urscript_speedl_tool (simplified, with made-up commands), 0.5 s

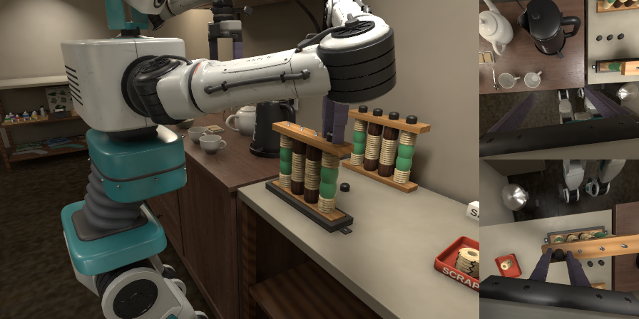R 208 221 696, 0 100 0, -24 0 97, 37. L -48 129 1065, 0 100 0, 56 0 -83, 128. Base. Camera 443, -1 37 93, 100 2 0

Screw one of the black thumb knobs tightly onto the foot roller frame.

right: speedl(in_tool([0.000, -0.001, 0.000, 0.00, 0.01, 0.42]), a=5)
right: rq_move(255)
left: speedl(in_tool([0.000, 0.000, 0.000, 0.00, 0.00, 0.00]), a=5)
left: rq_move(0)
set_base([0.000, 0.000, 0.000])
